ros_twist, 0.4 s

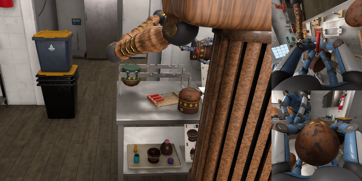R 744 -107 334, 21 98 0, 70 -15 -70, 125, tips 0 -71 179, 73 2 179, -1 73 179, -71 2 179. L 665 -12 383, -16 -79 -60, -63 54 -55, 26, tips 0 28 178, 18 0 178, 1 -18 179, -26 2 178. Base. Camera -732 461 697, 91 -8 -41, -7 -100 3

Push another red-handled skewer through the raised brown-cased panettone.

right_twist: {linear: {x: 0.000, y: 0.001, z: 0.000}, angular: {x: 0.00, y: 0.00, z: 0.00}}
right_gripper: {position: 0.109}
right_thumb: {thumb_x: 0.000, thumb_y: 0.000, thumb_z: 0.000}
right_index: {index_x: 0.000, index_y: 0.000, index_z: 0.000}
right_middle: {middle_x: 0.000, middle_y: 0.000, middle_z: 0.000}
right_ring: {ring_x: 0.000, ring_y: 0.000, ring_z: 0.000}
left_twist: {linear: {x: 0.034, y: 0.186, z: 0.035}, angular: {x: 0.23, y: -0.19, z: -0.29}}
left_gripper: {position: 0.034}
left_thumb: {thumb_x: 0.000, thumb_y: 0.002, thumb_z: 0.003}
left_index: {index_x: 0.016, index_y: 0.000, index_z: 0.000}
left_middle: {middle_x: 0.000, middle_y: -0.015, middle_z: 0.000}
left_ring: {ring_x: -0.003, ring_y: -0.002, ring_z: 0.000}
cmd_vel: {linear: {x: 0.000, y: 0.000}, angular: {z: 0.000}}
